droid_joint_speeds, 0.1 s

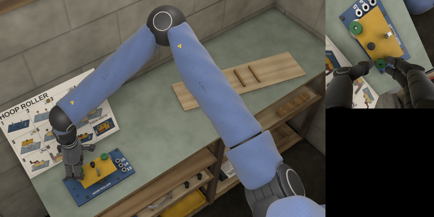R joints -45 129 23 106 -56 18 47, 703 -526 87, 0 0 -100, 5 100 0, 30, tips 0 -27 177, 15 26 179, -15 25 178. Torso joints 562. Base. Camera 376 228 1407, 0 -62 -79, -100 2 -2

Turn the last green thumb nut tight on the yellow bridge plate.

[0.08, 0.11, -0.20, 0.00, 0.19, 0.08, -1.80, 0.80, 0.000, 0.000, 0.000, 0.000, 0.000, 0.000, 0.000, 0.000, 0.000, -0.003, 0.000, 0.000, 0.00]
